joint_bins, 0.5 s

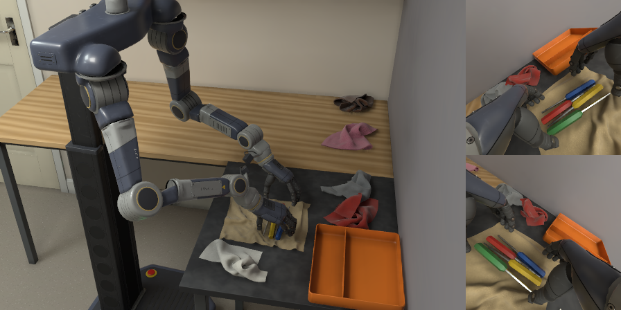R joints 39 38 -100 76 12 -36 58, 506 -33 44, 2 20 -98, 97 22 7, 82, tips 15 -2 125, 21 96 125, 4 95 126, -12 95 122, -27 93 108. L joints 67 15 -92 83 10 -41 25, 491 107 44, 5 -20 -98, -100 7 -7, 82, tips 15 1 125, 21 -95 125, 4 -95 125, -13 -96 122, -28 -96 106. Torso joints 705. Base. Camera 761 -1295 1129, -25 81 -54, 96 29 -1

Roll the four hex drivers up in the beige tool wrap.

128 124 128 126 123 129 129 217 128 128 128 128 128 128 128 128 128 128 128 128 128 128 128 134 125 123 126 126 131 127 219 128 128 128 128 128 128 128 128 128 128 128 128 128 128 128 128 128 128 128
